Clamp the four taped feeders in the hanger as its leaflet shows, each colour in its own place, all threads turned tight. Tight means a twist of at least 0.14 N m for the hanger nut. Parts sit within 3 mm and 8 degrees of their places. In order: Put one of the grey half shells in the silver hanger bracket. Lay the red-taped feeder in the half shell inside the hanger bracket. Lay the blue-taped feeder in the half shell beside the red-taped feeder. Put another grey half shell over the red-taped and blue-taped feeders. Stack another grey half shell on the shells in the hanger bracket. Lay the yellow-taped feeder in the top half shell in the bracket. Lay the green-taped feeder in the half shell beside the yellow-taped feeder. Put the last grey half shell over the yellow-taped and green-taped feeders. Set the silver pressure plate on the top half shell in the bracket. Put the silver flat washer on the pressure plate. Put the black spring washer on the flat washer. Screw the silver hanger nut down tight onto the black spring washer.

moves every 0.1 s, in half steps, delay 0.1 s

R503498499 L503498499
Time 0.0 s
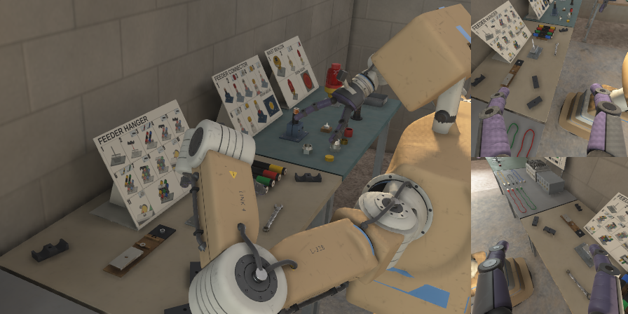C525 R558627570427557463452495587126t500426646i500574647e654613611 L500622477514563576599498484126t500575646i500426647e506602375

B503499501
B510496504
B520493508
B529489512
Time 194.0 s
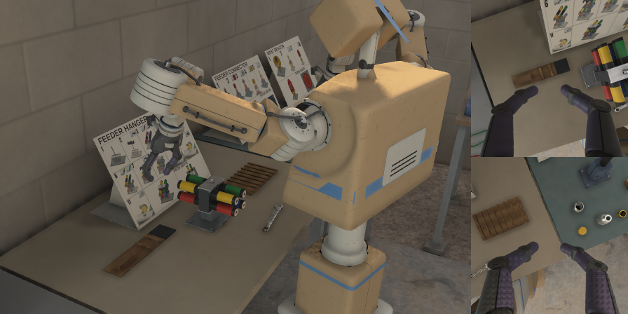C525 R580662695480594527580500560034t500474646i500525646e645584683 L456663566477594523570499571036t500526646i500474647e468581501

L487496478501498503500
hold
hold
hold
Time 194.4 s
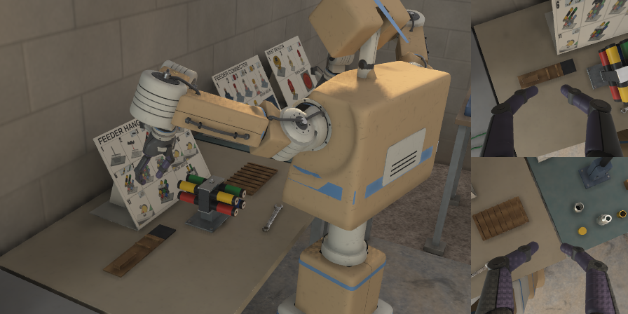C525 R580662695480594527580500560034t500474646i500525646e645584683 L453662562475594524570500572036t500526646i500474647e469585493

L501498498
hold
hold
hold
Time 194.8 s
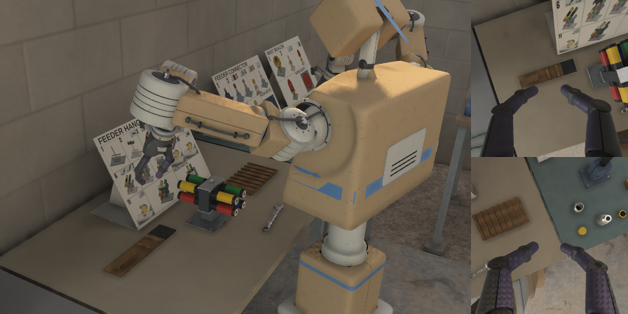C525 R580662695480594527580500560034t500474646i500525646e645584683 L453662562475594524569500572036t500526646i500474647e469584494

hold
hold
hold
hold
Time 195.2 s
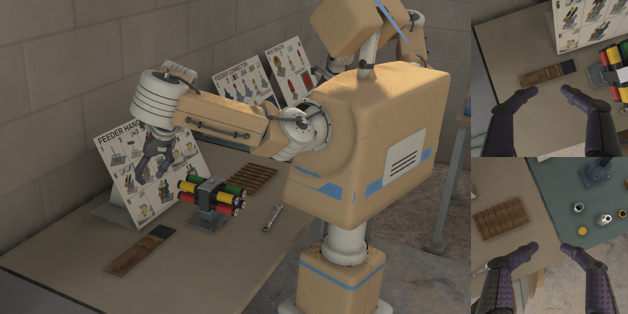C525 R580662695480594527580500560034t500474646i500525646e645584683 L453662562475594524569500572036t500526646i500474647e469584494

done
